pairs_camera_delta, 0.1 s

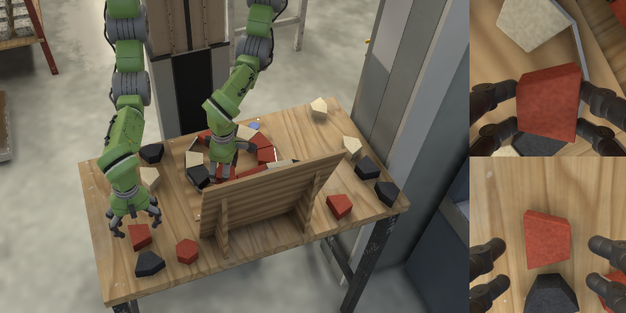R -256 175 1255, 0 64 77, 94 -27 21, 69, tips 18 -43 147, 18 42 146, -18 43 146, -18 -43 147. L -29 43 1360, 2 63 77, -25 75 -61, 47, tips 18 31 146, 18 -32 146, -18 -32 146, -18 31 146. Base. Camera 1161, 0 -64 -77

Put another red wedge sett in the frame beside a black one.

R: position x=+0 y=+0 z=+0 grip=+1 thumb thumb_x=+0 thumb_y=+0 thumb_z=+0 index index_x=+0 index_y=+0 index_z=+0 middle middle_x=+0 middle_y=+0 middle_z=+0 ring ring_x=+0 ring_y=+0 ring_z=+0 | L: position x=-30 y=+3 z=-2 rotation rx=-0.4 ry=+6.0 rz=+8.0 grip=-15 thumb thumb_x=+0 thumb_y=-20 thumb_z=-7 index index_x=+0 index_y=+30 index_z=-11 middle middle_x=+0 middle_y=+30 middle_z=-11 ring ring_x=+0 ring_y=-29 ring_z=-10 | base forward=+0 left=+0 turn_left=+0.0
